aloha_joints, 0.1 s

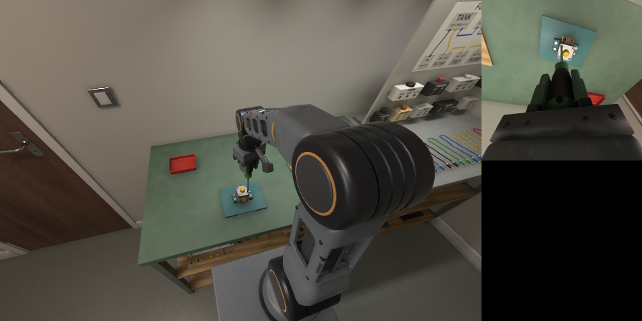R joints -2 2 119 0 60 158, 413 11 236, -1 0 -100, -41 91 0, 31. Torso joints 567. Base. Head -15 47. Camera 17 146 714, 66 -18 -73, -26 -97 0
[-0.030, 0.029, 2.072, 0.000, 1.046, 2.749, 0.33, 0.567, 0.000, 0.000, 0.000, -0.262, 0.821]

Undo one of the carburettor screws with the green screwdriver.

[-0.030, 0.036, 2.080, 0.001, 1.031, 2.853, 0.25, 0.567, 0.000, 0.000, 0.000, -0.262, 0.821]
